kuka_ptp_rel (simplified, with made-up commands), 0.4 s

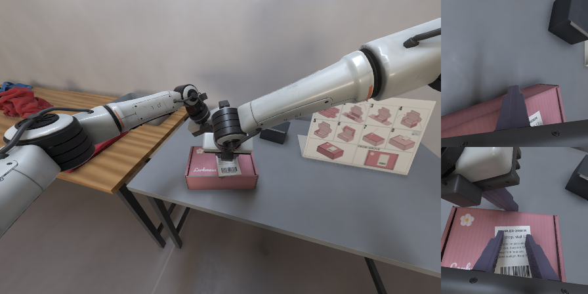R joints 120 8 -123 102 -103 60 -79, 545 -24 873, 57 -3 -82, -6 -100 0, 44. L joints 89 12 -91 53 -73 64 -144, 630 -17 846, 14 -47 -87, -6 -88 46, 0. Torso joints 259. Base. Head 0 40. Camera 152 0 1238, 77 0 -64, 0 -100 0

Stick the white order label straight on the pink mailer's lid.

R: PTP_REL {A1 -0.41, A2 -0.42, A3 0.05, A4 -1.22, A5 0.49, A6 0.28, A7 -0.15}
